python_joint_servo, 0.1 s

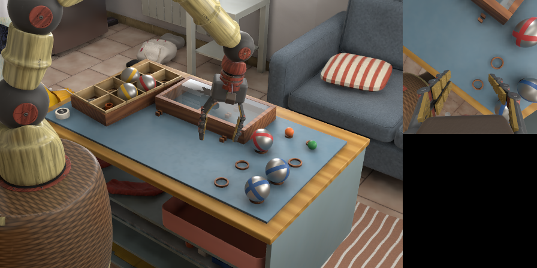R joints 29 17 34 88 7 49 -71, 504 -237 135, -9 15 -98, 59 -79 -17, 85. Torso joints 291. Base. Camera -671 -1022 1045, 68 49 -54, 58 -81 0
arm.servo_j([0.511, 0.304, 0.602, 1.535, 0.114, 0.853, -1.234])
arm.gripper.move(0.085)
torso.move(0.291)
base.move(0.000, 0.000, 0.000)

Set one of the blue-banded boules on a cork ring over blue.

arm.servo_j([0.599, 0.341, 0.588, 1.493, 0.082, 0.876, -1.297])
